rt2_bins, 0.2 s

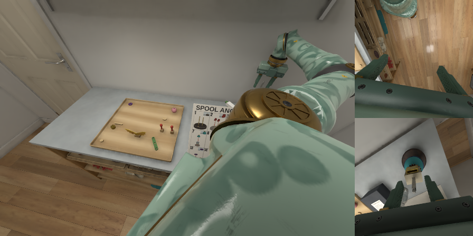R 44 -786 234, 0 -1 -100, -99 -15 0, 47. L 349 264 376, 0 0 -100, 0 100 0, 110. Base. Head -55 48. Camera 96 -65 597, 38 -55 -74, -82 -57 0

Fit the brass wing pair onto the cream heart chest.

0 135 133 161 128 128 135 146 128 128 128 128 128 128 0 128 128 128 128 128
